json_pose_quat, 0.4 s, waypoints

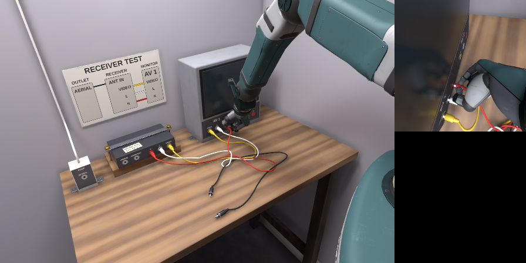R 622 -383 39, 72 20 -66, -37 -70 -61, 0, tips 17 35 106, 18 56 108, 6 45 64. Camera 151 368 568, 54 -66 -52, -80 -59 -8
{"arm": {"position": [0.622, -0.383, 0.039], "rotation": [0.235, -0.859, 0.307, -0.337], "gripper": 0.000, "thumb": [0.017, 0.035, 0.106], "index": [0.018, 0.056, 0.108], "middle": [0.006, 0.045, 0.064]}}

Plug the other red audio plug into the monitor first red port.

{"arm": {"position": [0.631, -0.387, 0.041], "thumb": [0.021, 0.055, 0.094], "index": [0.023, 0.038, 0.095], "middle": [0.006, 0.045, 0.063]}}
